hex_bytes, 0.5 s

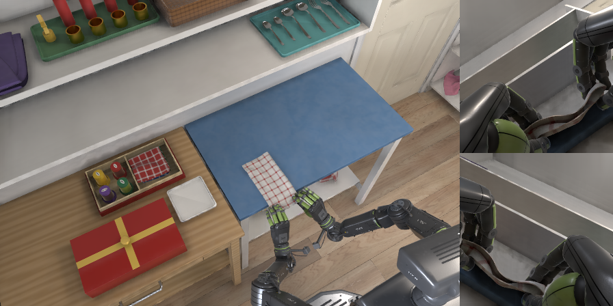R 218 1409 681, -75 0 66, -8 -99 -10, 6, tips 15 33 124, 21 53 126, 4 55 125, -12 50 121, -28 90 109. L 136 1413 638, -27 1 96, -12 99 -4, 4, tips 15 -37 125, 21 -55 125, 4 -56 125, -12 -52 122, -28 -54 110. Base. Camera 2206, -3 84 54, 100 4 0

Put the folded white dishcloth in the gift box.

7FF7F3805800800800FFF80383A7F28017C07F78007D37F78007F480A8008008008038097FE800800800FFF8007DA80080284C7F17FF8538067FF82E7F580C818801800800800
